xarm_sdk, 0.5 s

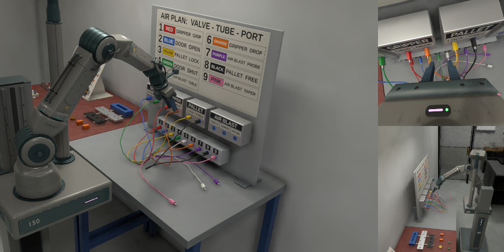R -4 641 1109, 7 50 -86, 99 -12 1, 33. Base. Camera 1134 -387 1686, -65 65 -40, 68 73 8
arm.set_servo_cartesian([-4.0, 640.6, 1108.7, 179.5, -30.4, 83.1])
arm.set_gripper_position(252)
base.move(0.0, 0.0, 0.0)

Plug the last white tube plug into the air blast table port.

arm.set_servo_cartesian([87.5, 624.8, 1096.2, 179.9, -30.0, 61.1])
